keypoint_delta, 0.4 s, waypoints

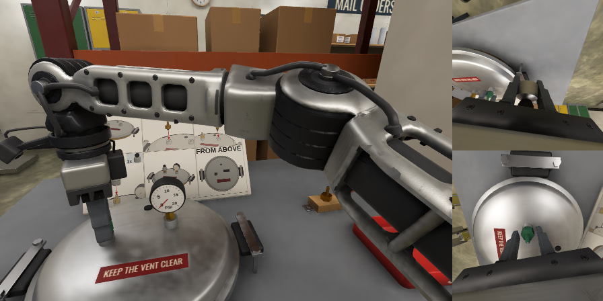R -191 229 284, 1 100 -1, -47 1 88, 34. L -341 213 145, 12 87 49, -97 0 23, 33. Base. Head -15 21. Camera 333, 0 35 94, 100 0 0

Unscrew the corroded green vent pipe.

R502500500450500498543500502 L500499500533501492468501507 B500500500
